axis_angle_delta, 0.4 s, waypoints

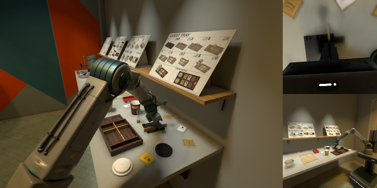R 378 -565 776, -3 -41 -91, -100 9 0, 4. Base. Camera -189 -152 1264, 83 -42 -37, -45 -90 2

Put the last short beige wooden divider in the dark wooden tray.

position: 0.1 0.2 3.2; rotation: -0.93 -0.28 -0.23 0.1; gripper: 0.0
base: 0.0 0.0 0.0
